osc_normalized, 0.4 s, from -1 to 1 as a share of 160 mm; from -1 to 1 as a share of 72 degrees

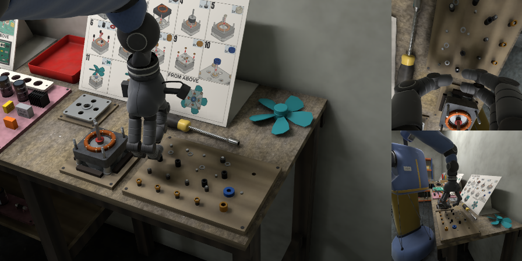R 725 -21 37, -1 -1 -100, -34 -94 1, 15, tips 0 -20 159, 15 18 160, -15 18 160. Camera 787 -917 766, 2 79 -62, 99 -9 -7

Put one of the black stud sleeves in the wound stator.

[0.003, 0.001, -0.016, 0.000, 0.000, 0.000, 0.80, 0.000, 0.000, 0.000, 0.000, 0.000, 0.000, 0.000, 0.000, 0.000]
